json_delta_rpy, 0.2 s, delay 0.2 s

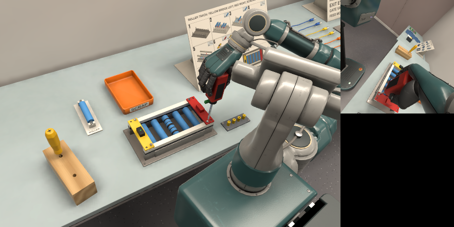R 356 -249 231, -1 0 -100, 14 99 0, 36, tips 16 22 124, 21 73 126, 4 73 125, -12 69 121, -27 69 109. Base. Camera -61 294 865, 50 -43 -75, -61 -79 6

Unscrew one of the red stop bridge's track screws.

{"arm": {"position": {"x": -0.1, "y": 0.8, "z": -3.1}, "grip": 0.22}}
